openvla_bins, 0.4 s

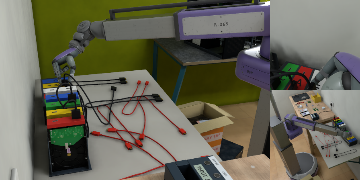R -273 -38 1199, 13 98 -15, -96 9 -27, 3, tips 16 30 122, 16 63 122, 7 33 70, -8 29 63, -17 31 56. Base. Camera 604, 2 -90 -43

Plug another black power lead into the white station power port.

127 131 129 115 126 119 0 128 128 128 128 128 128 128 128 128 128 128 128 128 128 128 128 128 128
